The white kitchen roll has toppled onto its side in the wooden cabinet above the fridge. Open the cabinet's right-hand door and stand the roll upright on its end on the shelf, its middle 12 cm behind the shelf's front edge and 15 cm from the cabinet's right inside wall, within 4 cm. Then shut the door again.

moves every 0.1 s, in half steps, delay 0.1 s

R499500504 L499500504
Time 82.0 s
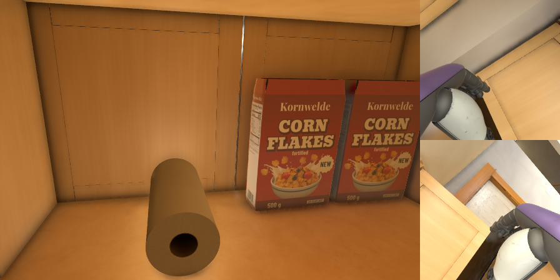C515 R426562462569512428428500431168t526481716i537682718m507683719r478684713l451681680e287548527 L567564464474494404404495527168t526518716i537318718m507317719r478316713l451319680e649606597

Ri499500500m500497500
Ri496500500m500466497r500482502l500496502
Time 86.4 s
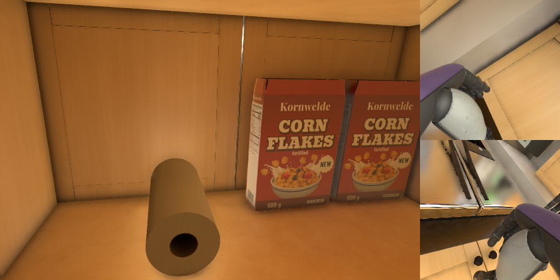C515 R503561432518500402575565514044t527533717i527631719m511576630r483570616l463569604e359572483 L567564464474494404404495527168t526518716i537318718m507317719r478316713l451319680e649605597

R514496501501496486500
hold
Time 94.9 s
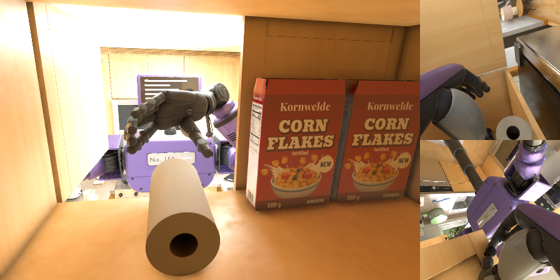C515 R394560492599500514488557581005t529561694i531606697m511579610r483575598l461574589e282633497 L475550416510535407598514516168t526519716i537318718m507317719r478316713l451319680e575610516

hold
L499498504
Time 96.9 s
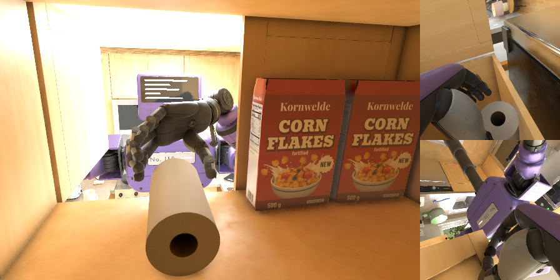C515 R394560492599500514488557581005t529561694i531606697m511579610r483575598l461574589e282633497 L482558393516539409598506520145t527503718i537332720m507331719r478331713l452330685e574606516

L509506457i500499499
L507502467
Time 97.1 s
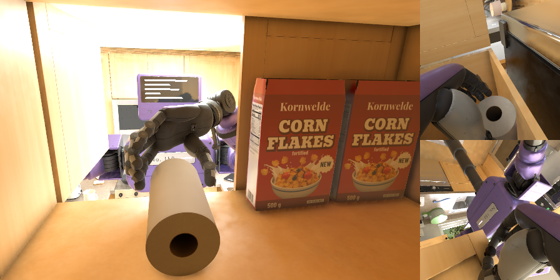C515 R394560492599500514489557581005t529561694i531606697m511579610r483575598l461574589e282633497 L484559386516539409598505520135t527495719i537335720m507333719r478331713l452331685e572606515

L505500476i500499500
L501500486
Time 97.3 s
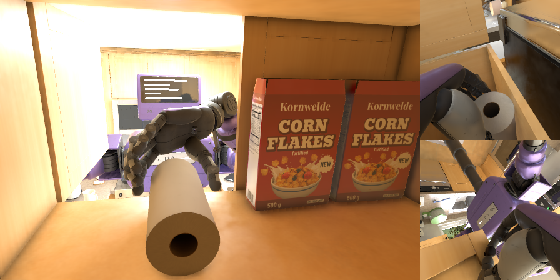C515 R394560492599500514488557581005t529561694i531606697m511579610r483575598l461574589e282633497 L485560381516539409598506520145t526504718i537332719m507332719r478331713l452332686e571606515

L499500496
L498498502
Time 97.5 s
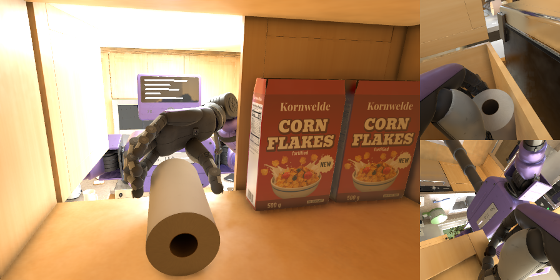C515 R394560492599500514488557581005t529561694i531606697m511579610r483575598l461574589e282633497 L485560379516538409598506520146t526504718i537332719m507332719r478331713l452332686e570606514

hold
hold
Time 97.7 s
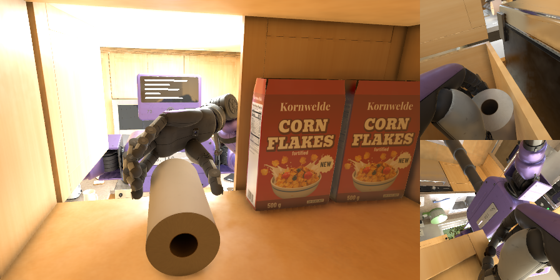C515 R394560492599500514488557581005t529561694i531606697m511579610r483575598l461574589e282633497 L485560379516538409598506520146t526504718i537332719m507332719r478331713l452332686e571606514

Lt501491500i500508501l500498499
Lt503477502i501513502
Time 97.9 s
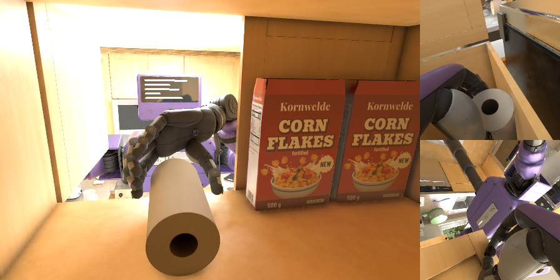C515 R394560492599500514488557581005t529561694i531606697m511579610r483575598l461574589e282633497 L485560379516538409598506520146t526504718i537332719m507332719r478331713l452332686e571607514

Lt503476502i501513502
Lt503479501i501513501
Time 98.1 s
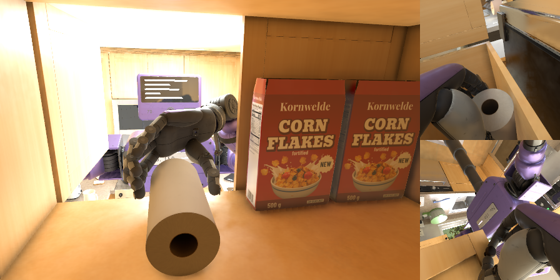C515 R394560492599500514488557581005t529561694i531606697m511579610r483575598l461574589e282633497 L485560379516538409598506519132t528494719i537340720m507332719r478331713l452331685e571607514

Lt502487499i500513500
Lt502490499i500513500
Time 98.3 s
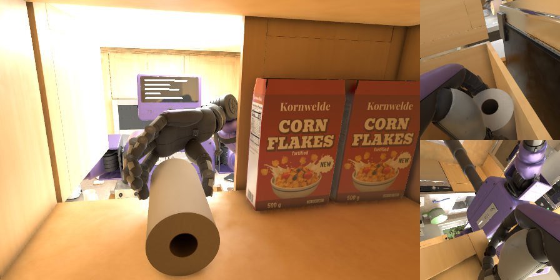C515 R394560492599500514488557581005t529561694i531606697m511579610r483575598l461574589e282633497 L485560379516538409598506519114t530480720i538347721m507332719r478331713l452330685e571607514

Lt501490499i500513500
Li499513500
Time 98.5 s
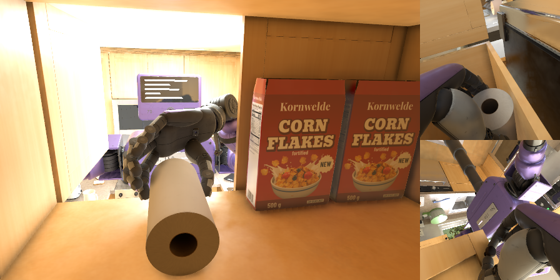C515 R394560492599500514488557581005t529561694i531606697m511579610r483575598l461574589e282633497 L485560379516538409598506519111t530478719i538349721m507332719r478331713l452330685e571607514

hold
hold
hold
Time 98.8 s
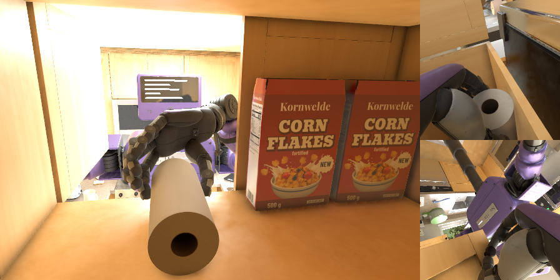C515 R394560492599500514488557581005t529561694i531606697m511579610r483575598l461574589e282633497 L485560379516538409598506519109t530478719i538352721m507332719r478331713l452330685e571607514

L497494504498500500500
L496488501496500499500
L494478501492502498500
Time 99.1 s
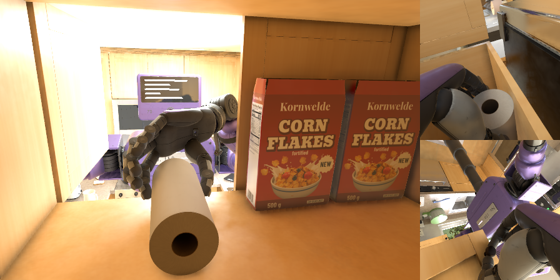C515 R394560492599500514488557581005t529561694i531606697m511579610r483575598l461574589e282633497 L485559379516537408598506519108t531477719i538353721m507332719r478331713l452330685e571607514

L489468502490502498500
L484456501486504499500
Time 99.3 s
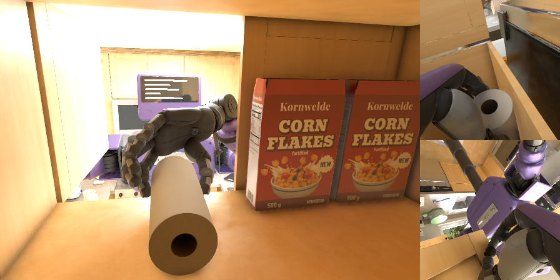C515 R394560492599500514488557581005t529561694i531606697m511579610r483575598l461574589e282633497 L484557378515534407598506519107t531477719i538354721m507332719r478331713l452330685e570606514

L474448497480504498500
L461448490476506497500
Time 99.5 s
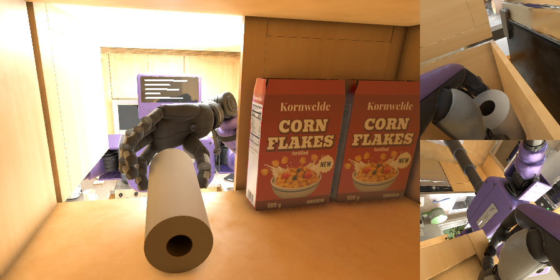C515 R394560492599500514488557581005t529561694i531606697m511579610r483575598l461574589e282633497 L483553378515530406598507517107t531477719i538354721m507332719r478331713l452330685e569605514

L446450485474506497500
L438454481474506497500
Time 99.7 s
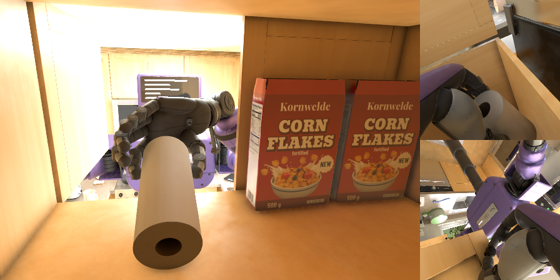C515 R395560492599500514488557581005t529561694i531606697m511579610r483575598l461574589e282633497 L479546376513523403599507515107t531477719i538355721m507332719r478331713l452330685e567605513

L434458483474506497500
L436460483476506497500
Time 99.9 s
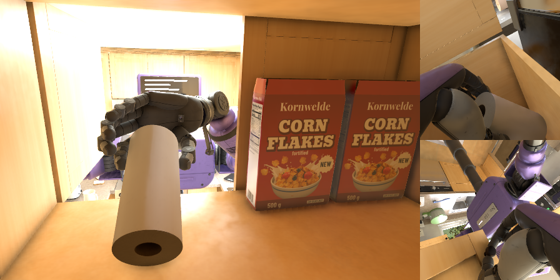C515 R394560492599500514488557581005t529561694i531606697m511579610r483575598l461574589e282633497 L473541374512514402599507513107t531476719i538355721m507332719r478331713l452330685e563604512

L442460484476506497500
L453460488480506498500
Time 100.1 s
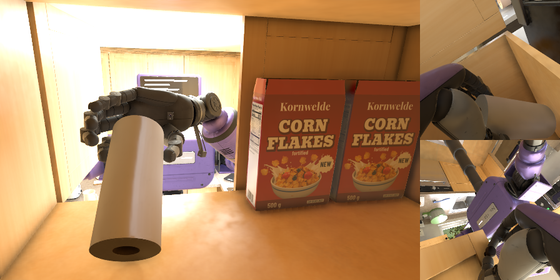C515 R394560492599500514488557581005t529561694i531606697m511579610r483575598l461574589e282633497 L466536371511507401599507511107t531476719i538355721m507332719r478331713l452330685e558604511

L465464493484504499500
L476468499488504498500e474488499
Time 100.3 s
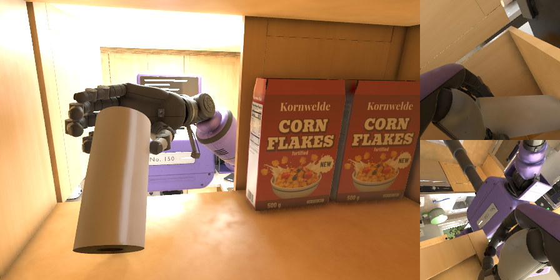C515 R394560492599500514488557581005t529561694i531606697m511579610r483575598l461574589e282633497 L460531369509500400599507509106t531476719i538355721m507332719r478331713l452330685e553603510

L483474503492504498500
L489476502494504499500
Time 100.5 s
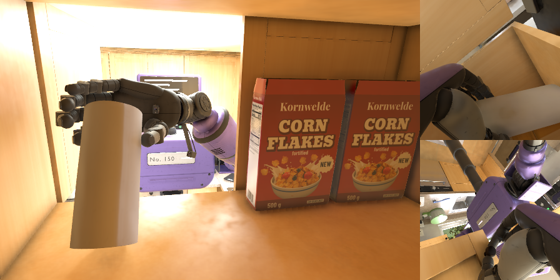C515 R394560492599500514488557581005t529561694i531606697m511579610r483575598l461574589e282633497 L457528368509496400599507508106t531476719i538355721m507332719r478331713l452330685e551601510

L491476502
L495476503
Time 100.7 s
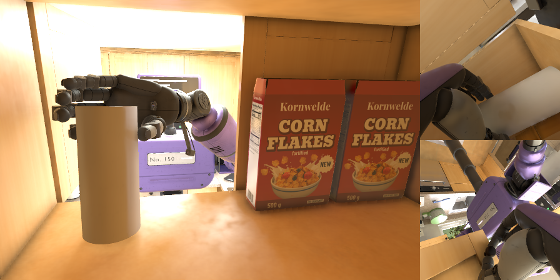C515 R394560492599500514488557581005t529561694i531606697m511579610r483575598l461574589e282633497 L456525368508494400600506507106t531476719i538355721m507332719r478331713l452330685e550599511

L497480505
hold
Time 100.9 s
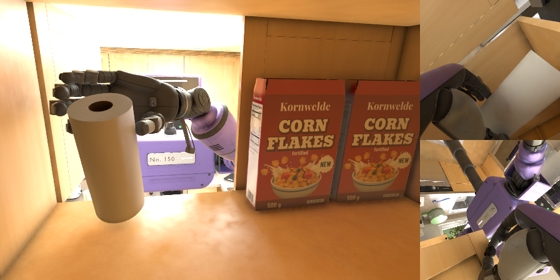C515 R394560492599500514488557581005t529561694i531606697m511579610r483575598l461574589e282633497 L456522367507494400600506507105t531475719i538356721m507332719r478331713l452330685e549597511

hold
L499500504
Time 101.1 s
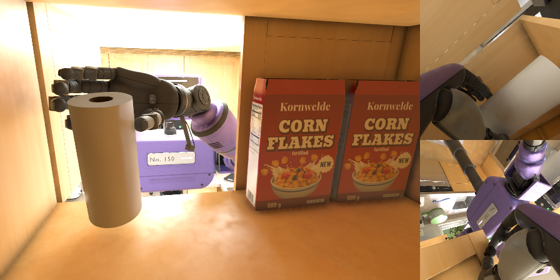C515 R394560492599500514488557581005t529561694i531606697m511579610r483575598l461574589e282633497 L456521368507494400600506507105t531475719i538356721m507332719r478331713l452330685e549596511

hold
L499498506498500500500
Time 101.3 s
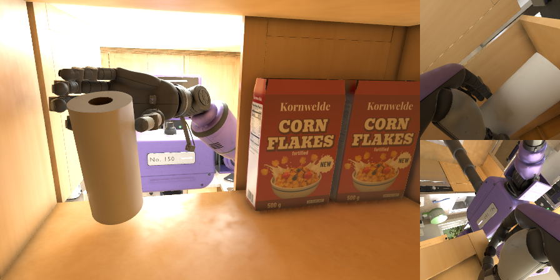C515 R394560492599500514488557581005t529561694i531606697m511579610r483575598l461574589e282633497 L456521367507494400600506507105t531475719i538356721m507332719r478331713l452330685e549597511

hold
hold
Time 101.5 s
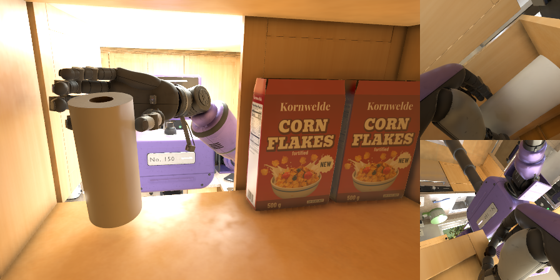C515 R394560492599500514488557581005t529561694i531606697m511579610r483575598l461574589e282633497 L456521368507493400600506507105t531475719i538356721m507332719r478331713l452330685e549597511

L499502506498500500500
L498506510494500499500
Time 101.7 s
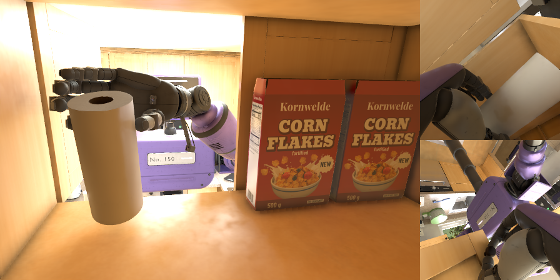C515 R394560492599500514488557581005t529561694i531606697m511579610r483575598l461574589e282633497 L456521368507493401600506507105t531475719i538356721m507332719r478331713l452330685e549597511

L500512512490500498500
L503516515486500497500
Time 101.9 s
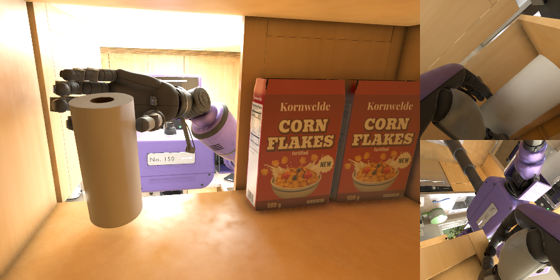C515 R394560492599500514488557581005t529561694i531606697m511579610r483575598l461574589e282633497 L456522368507491401600506507105t531475719i538356721m507332719r478331713l452330685e550599511

L503518515484500497500
L501520515486500497500
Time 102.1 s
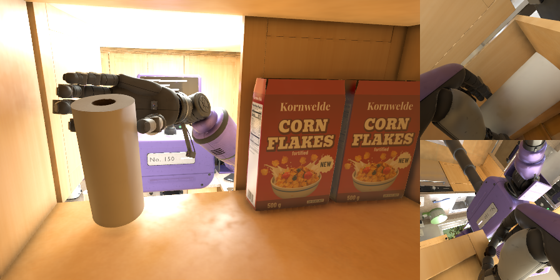C515 R394560492599500514488557581005t529561694i531606697m511579610r483575598l461574589e282633497 L457524370507485401600506506105t531475719i538356721m507332719r478331713l452330685e554606510

L498522512490500498500
L496518509494500499500
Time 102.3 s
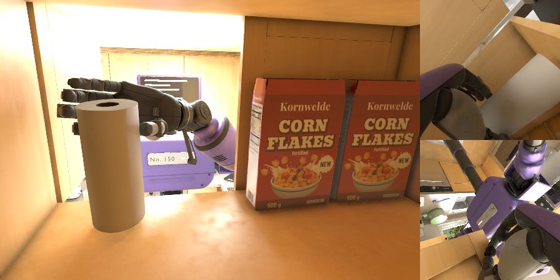C515 R394560492599500514488557581005t529561694i531606697m511579610r483575598l461574589e282633497 L457525371507481402600505506105t531475719i538356721m507332719r478331713l452330685e554609510

L497512505
L497506504
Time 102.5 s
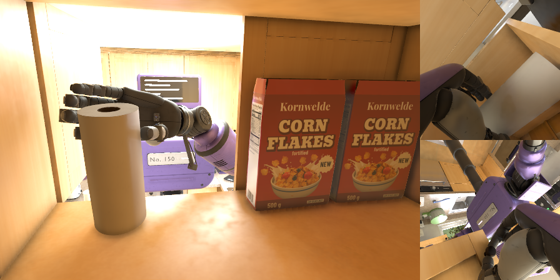C515 R394560492599500514488557581005t529561694i531606697m511579610r483575598l461574589e282633497 L457527371507478403600505506105t531475719i538356721m507332719r478331713l452330685e555613509

hold
hold
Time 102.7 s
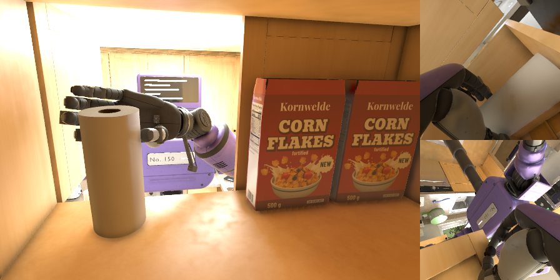C515 R394560492599500514488557581005t529561694i531606697m511579610r483575598l461574589e282633497 L457528371507478403600505506105t531475719i537355721m507332719r478331713l452330685e555614509

hold
hold
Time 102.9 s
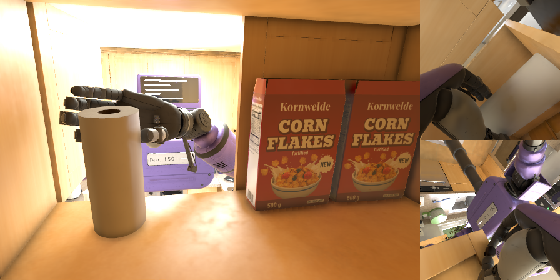C515 R394560492599500514488557581005t529561694i531606697m511579610r483575598l461574589e282633497 L457528371507478403600505506105t531475719i537355721m507332719r478331713l452330685e555614509

hold
L495500505
L495502505
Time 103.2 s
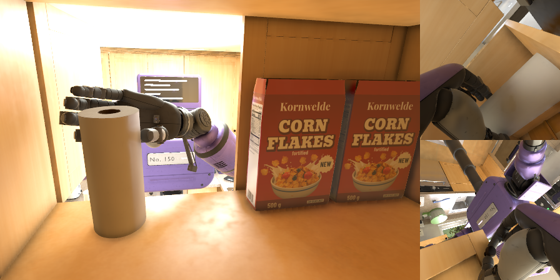C515 R394560492599500514488557581005t529561694i531606697m511579610r483575598l461574589e282633497 L457528371507478403600505506105t531475719i537356721m507332719r478331713l452330685e555614509

hold
hold
